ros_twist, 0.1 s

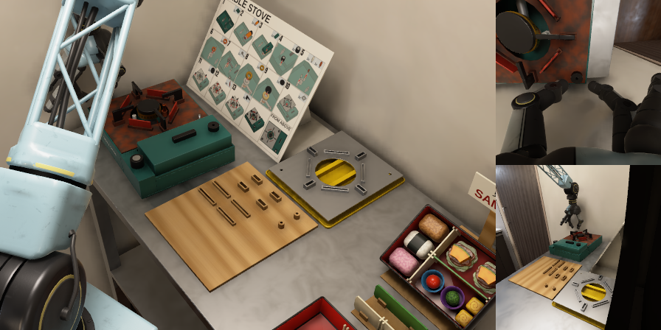R 656 514 128, -1 8 -100, -91 42 4, 35, tips 0 -30 176, 30 124 157, 0 28 178, -30 125 157. Camera -116 -457 969, 61 41 -68, 56 -83 1

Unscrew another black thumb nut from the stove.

twist: {linear: {x: -0.003, y: 0.004, z: -0.010}, angular: {x: 0.00, y: 0.00, z: 0.00}}
gripper: {position: 0.035}
thumb: {thumb_x: 0.000, thumb_y: 0.000, thumb_z: 0.000}
index: {index_x: 0.000, index_y: 0.000, index_z: 0.000}
middle: {middle_x: 0.000, middle_y: 0.000, middle_z: 0.000}
ring: {ring_x: 0.000, ring_y: 0.000, ring_z: 0.000}
